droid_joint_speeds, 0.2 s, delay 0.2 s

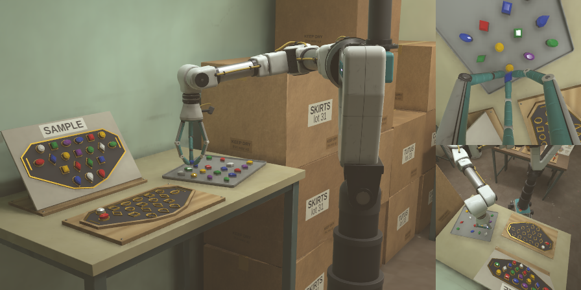R joints 82 74 -90 105 85 -82 -72, 519 -469 64, 0 0 -100, -24 97 0, 15, tips 0 -14 199, 12 7 199, -12 7 199. Torso joints 386. Base. Camera 156 1377 569, 14 -96 -23, -99 -15 0

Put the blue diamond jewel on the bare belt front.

[-0.04, -0.55, 0.09, -0.06, -0.03, -0.10, 0.90, 0.99, 0.000, 0.000, 0.000, 0.000, 0.000, 0.000, 0.000, 0.000, 0.000, 0.000, 0.000, 0.000, 0.00]
